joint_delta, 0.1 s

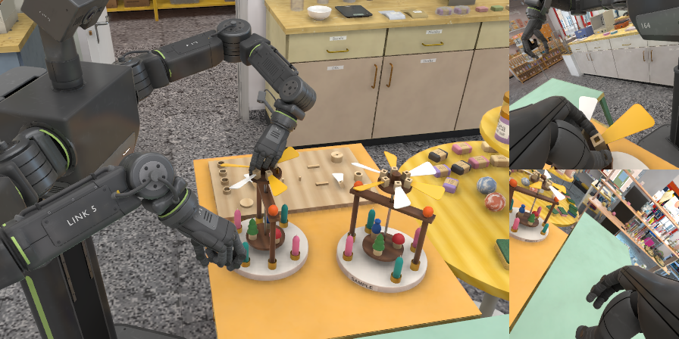R joints 113 75 -96 129 78 -73 48, 454 -251 334, 0 0 -100, 99 17 0, 30, tips 12 18 104, 20 61 105, 6 60 105, -8 34 55, -18 33 50. L joints 105 53 -110 103 141 -69 -51, 408 146 260, -36 -1 -93, 6 100 -3, 9, tips 15 -24 105, 13 -54 105, 5 -38 53, -9 -36 47, -18 -35 43. Torso joints 783. Base. Camera 668 -802 909, -22 80 -56, 97 26 -1

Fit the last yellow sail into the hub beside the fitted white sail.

R500500500499500500500501t500500500i500499500m500500500r500500499l501500499 L499500500500500500500502t499501500i500498500m500500500r500501500l500500500 B500500500
